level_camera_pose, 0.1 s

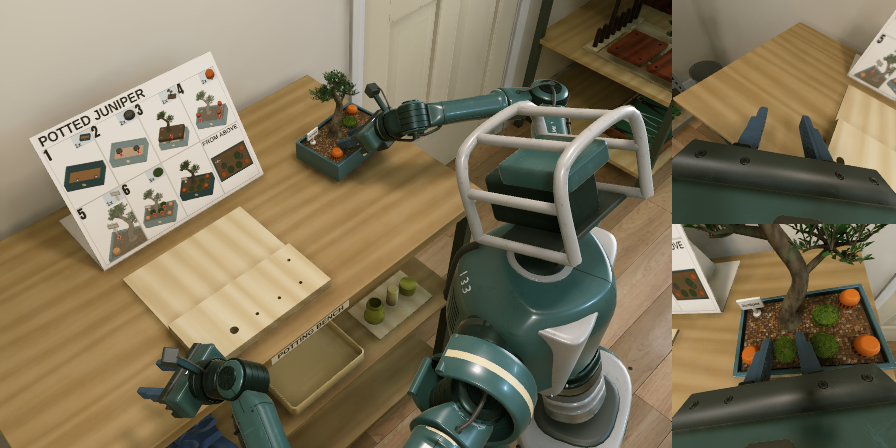R 23 1066 1236, -64 64 43, 55 -1 83, 32. L -302 1031 595, -78 53 33, 39 0 92, 45. Base. Camera 1957, 0 74 67, 100 0 0
R506766559436564543555499583032 L424758399422553533539500592045 B500500500

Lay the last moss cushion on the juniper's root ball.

R506766559436564543555499583030
